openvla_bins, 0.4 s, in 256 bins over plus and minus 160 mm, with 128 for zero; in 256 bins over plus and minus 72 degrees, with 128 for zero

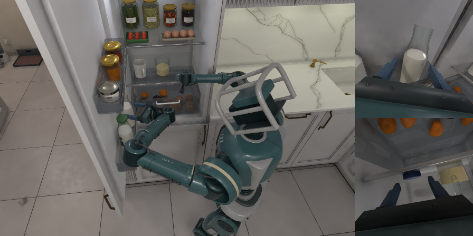R 37 -277 1502, -5 -25 97, -100 4 -4, 72. L -232 -39 1167, -92 -14 37, 36 -67 65, 81. Camera 1145, 0 -69 -72

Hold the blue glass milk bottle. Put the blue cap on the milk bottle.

129 130 140 130 131 131 167 108 125 136 128 128 128 188
